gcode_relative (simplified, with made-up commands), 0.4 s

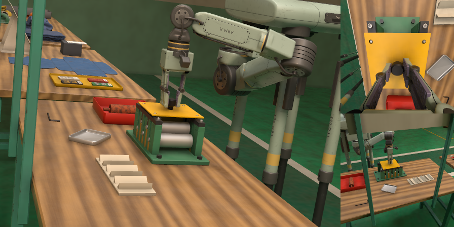R 547 222 149, 0 0 -100, 100 -7 0, 28. Base. Camera 1198 1727 474, -39 -90 -22, -92 37 13

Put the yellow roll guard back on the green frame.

G91 G1 X0.3 Y0.3 Z-6.6 A0.0 B0.0 C0.0 S0.0
